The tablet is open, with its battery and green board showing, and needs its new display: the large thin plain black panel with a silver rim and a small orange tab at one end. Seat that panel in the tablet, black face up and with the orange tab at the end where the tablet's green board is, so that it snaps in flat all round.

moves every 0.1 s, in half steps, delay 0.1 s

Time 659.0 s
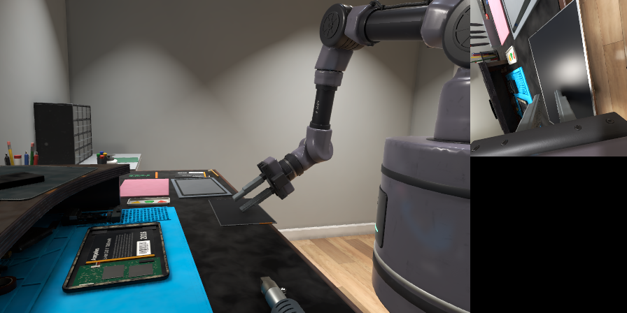C508 R505561445420557482556582512027e568445437

R506504500
R510504501
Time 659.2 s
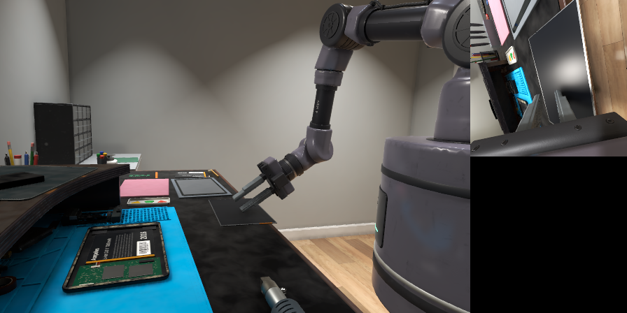C508 R505561445420557483556582513027e568445437

R514504503
R512502503
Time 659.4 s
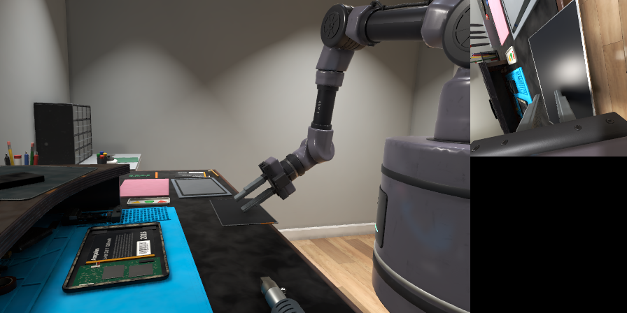C508 R506561446420557482556582512027e568445437

R508500500
R508494500500500500500
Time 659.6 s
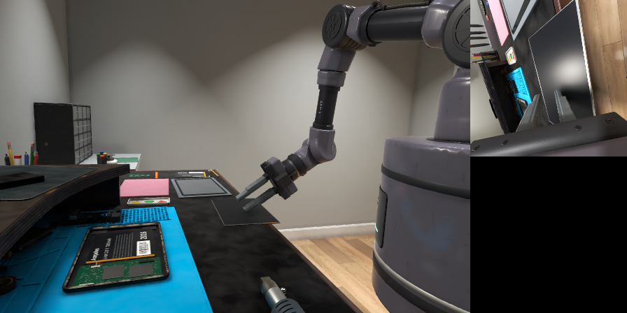C508 R507561446420557482556582512027e569445438

R526484504498500508500
R548478509497500520500
